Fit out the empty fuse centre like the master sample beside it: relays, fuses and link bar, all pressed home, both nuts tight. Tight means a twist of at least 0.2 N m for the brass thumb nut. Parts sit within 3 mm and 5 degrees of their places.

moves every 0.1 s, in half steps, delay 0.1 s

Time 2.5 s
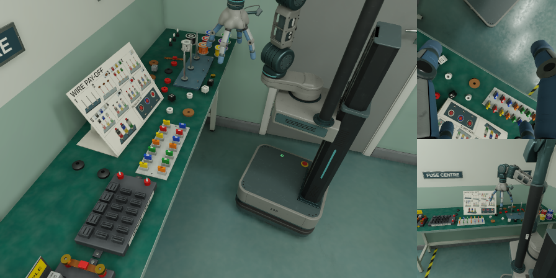C544 R528634513500600500456500410161t500407658i593500658m500593658r407500658e585593550

hold
Ri503500499r497500499
Ri511500495r489500495
Ri518500490r482500490
Ri523500486r477500486
Ri515500490r485500490
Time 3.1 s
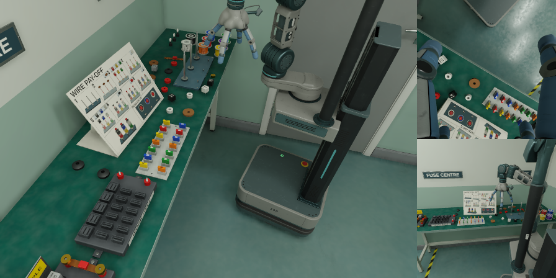C544 R528634513500600500456500410161t500407658i605500652m500593658r395500652e585593550

Ri514500490r486500490
Ri509500492r491500492
hold
hold
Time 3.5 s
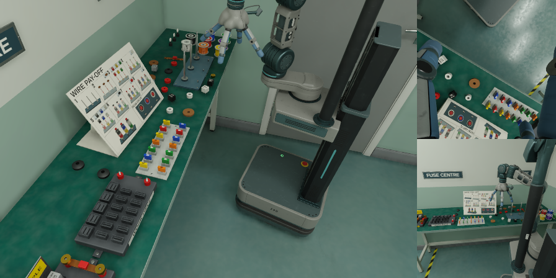C544 R528634513500600500456500410161t500407658i622500640m500593658r378500640e585593550

B501500502
B502500506
B504500513
B506500519
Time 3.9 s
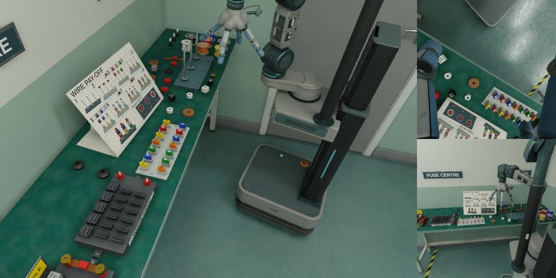C544 R527634512500600500457500410161t500407658i624500638m500593658r376500638e584593550

B508500526
B509500531
B511500537
R502500499 B513501542
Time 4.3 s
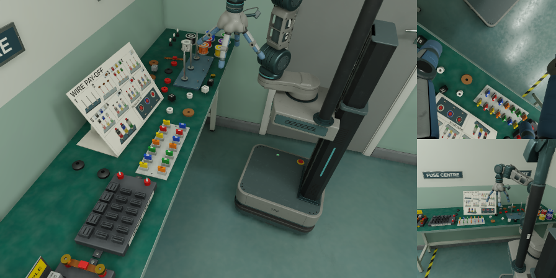C544 R526634504500600500464500407161t500407658i624500638m500593658r376500638e580593547

B515501547
R500500497 B517501552
B518501556
B520501561
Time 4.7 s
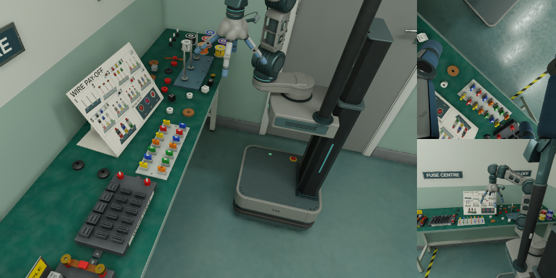C544 R526634490500600500479500402161t500407658i624500638m500593658r376500638e573593541

B521501565
B522501569
B523502572
B524502576
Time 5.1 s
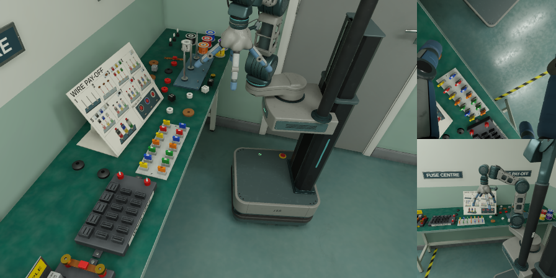C544 R528634471500600500499500400161t500407658i624500638m500593658r376500638e564593531

B525502577
B525502579
B526502581
B527502583
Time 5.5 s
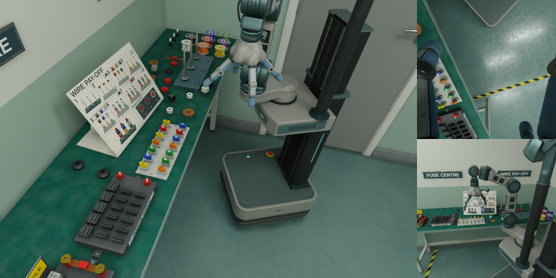C544 R536634450500600500523500403161t500407658i624500638m500593658r376500638e557593517

B527502583
R500500500 B527502584
B526503584
B526503583
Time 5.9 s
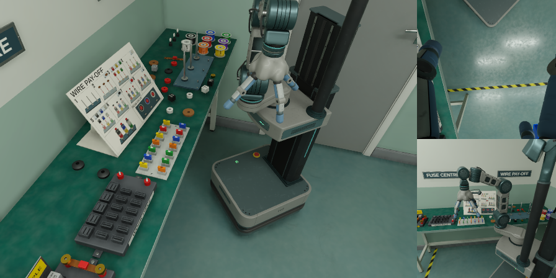C544 R550634430500600500547500412161t500407658i624500638m500593658r376500638e553593500

B526503581
B526502578
B526502577
B525502576
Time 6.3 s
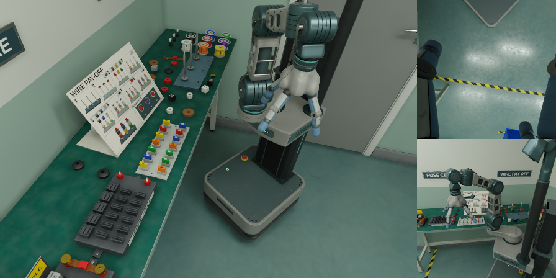C544 R568634415500600500568500426161t500407658i624500638m500593658r376500638e553593483

B523502574
B522502570
B521502567
B520502563
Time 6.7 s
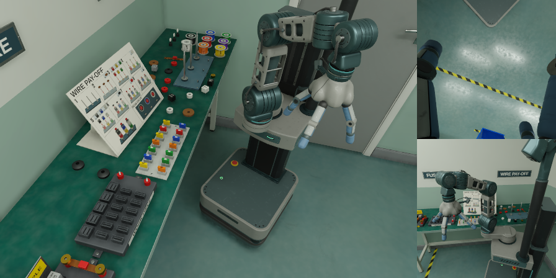C544 R587634406500600500583500444161t500407658i624500638m500593658r376500638e557593468

B519502559
B518502554
B516502549
B514501544
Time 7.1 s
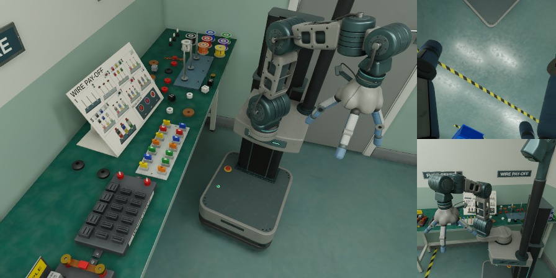C544 R603634401500600500591500459161t500407658i624500638m500593658r376500638e563593457

B512501539
R497500500 B511501534
B509501529
B507501523
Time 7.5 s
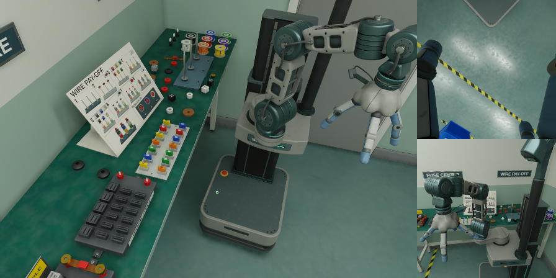C544 R613634400500600500595500470161t500407658i624500638m500593658r376500638e567593451

B505501518
B503501512
hold
B493501502
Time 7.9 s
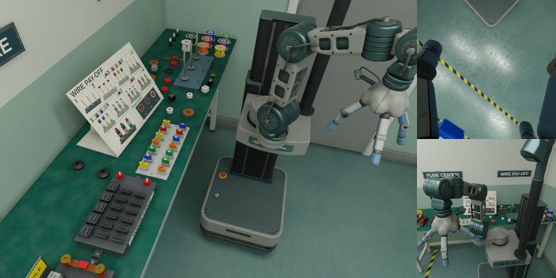C544 R617634399500600500597500474161t500407658i624500638m500593658r376500638e569593448

B480501502
B466501505
B455500510
B447500511
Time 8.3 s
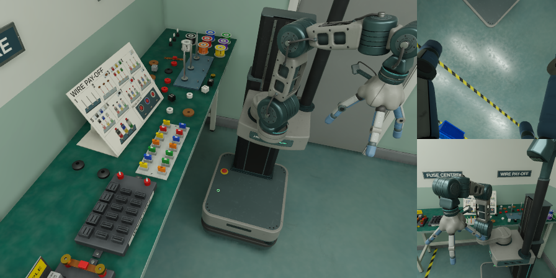C544 R618634409500600500596500473161t500407658i624500638m500593658r376500638e571593456

B443499509
B442499508
B445499507
R499500498 B453499506
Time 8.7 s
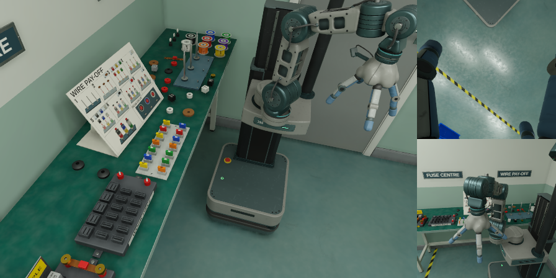C544 R626634434500600500597500474161t500407658i624500638m500593658r376500638e578593479

B464499505
B478499504
B491499503
hold
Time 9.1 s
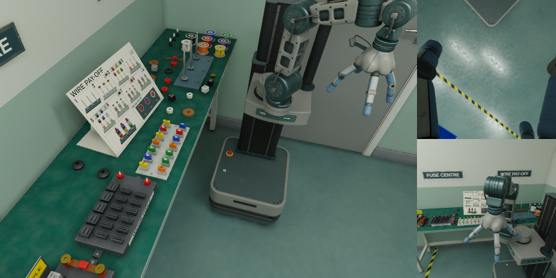C544 R631634447500600500597500475161t500407658i624500638m500593658r376500638e582593495

hold
hold
hold
hold
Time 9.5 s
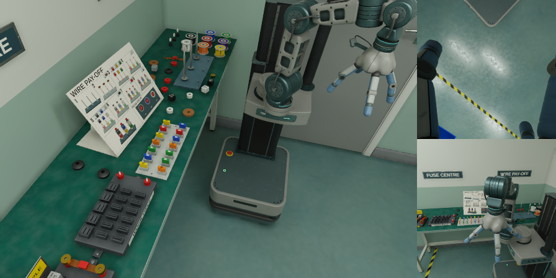C544 R631634447500600500597500475161t500407658i624500638m500593658r376500638e583593495

hold
hold
hold
B500500500
